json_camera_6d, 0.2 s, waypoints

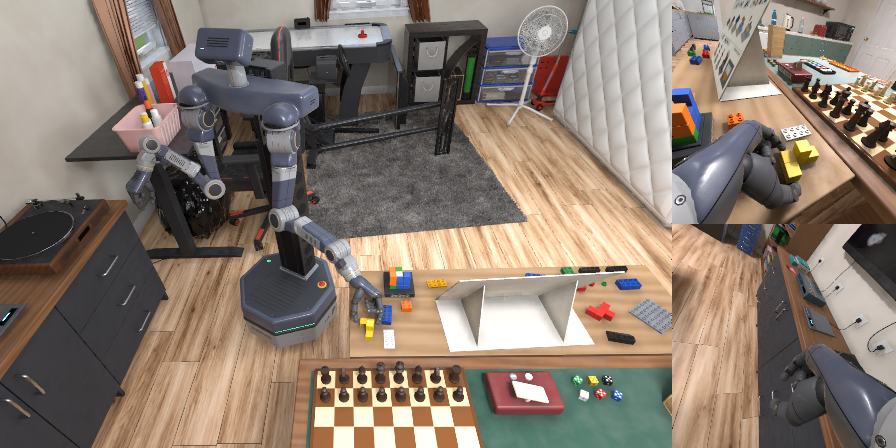R -744 -77 1504, 6 77 64, -53 57 -63, 16, tips 15 25 124, 15 69 125, 7 43 74, -10 40 66, -21 39 60. L 98 301 1201, -8 99 -8, -98 -7 16, 34, tips 15 -13 124, 15 -80 125, 6 -44 75, -10 -40 66, -22 -39 60. Base. Camera 1021, -5 -77 -64
{"right": {"position": [-0.744, -0.077, 1.504], "rotation": [0.849, 0.302, -0.435, -0.526, 0.568, -0.633], "gripper": 0.016, "thumb": [0.015, 0.025, 0.124], "index": [0.015, 0.069, 0.125], "middle": [0.007, 0.043, 0.074], "ring": [-0.010, 0.040, 0.066], "little": [-0.021, 0.039, 0.060]}, "left": {"position": [0.098, 0.301, 1.201], "rotation": [-0.158, -0.092, -0.983, -0.984, -0.068, 0.164], "gripper": 0.034, "thumb": [0.015, -0.013, 0.124], "index": [0.015, -0.080, 0.125], "middle": [0.006, -0.044, 0.075], "ring": [-0.010, -0.040, 0.066], "little": [-0.022, -0.039, 0.060]}, "base": [0.000, 0.000, 0.000]}

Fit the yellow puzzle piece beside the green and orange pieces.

{"right": {"position": [-0.744, -0.077, 1.504], "rotation": [0.849, 0.301, -0.435, -0.526, 0.568, -0.633], "gripper": 0.016, "thumb": [0.015, 0.025, 0.124], "index": [0.015, 0.069, 0.125], "middle": [0.007, 0.043, 0.075], "ring": [-0.010, 0.040, 0.066], "little": [-0.021, 0.039, 0.060]}, "left": {"position": [0.098, 0.301, 1.200], "rotation": [-0.155, -0.093, -0.984, -0.984, -0.069, 0.162], "gripper": 0.026, "thumb": [0.015, -0.019, 0.124], "index": [0.015, -0.075, 0.125], "middle": [0.006, -0.044, 0.075], "ring": [-0.010, -0.040, 0.066], "little": [-0.022, -0.039, 0.060]}, "base": [0.000, 0.000, 0.000]}
